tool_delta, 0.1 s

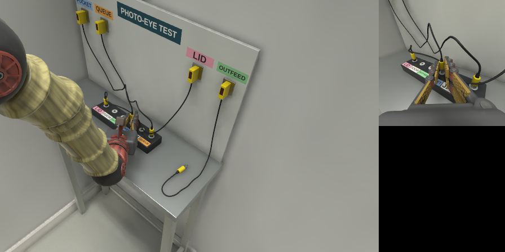R -126 592 650, 4 23 97, 100 0 -4, 14. Camera 663, 9 68 73, 99 -13 0

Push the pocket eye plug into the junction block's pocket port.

R494499499500498500486
